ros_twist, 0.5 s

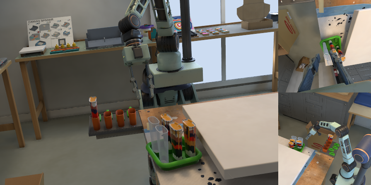R 579 -237 211, 49 4 -87, -8 100 0, 40. Base. Camera 1758 -414 632, -94 13 -33, 17 98 -10

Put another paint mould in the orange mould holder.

twist: {linear: {x: 0.134, y: 0.102, z: -0.045}, angular: {x: 0.00, y: 0.00, z: 0.08}}
gripper: {position: 0.037}
cmd_vel: {linear: {x: 0.000, y: 0.000}, angular: {z: 0.000}}
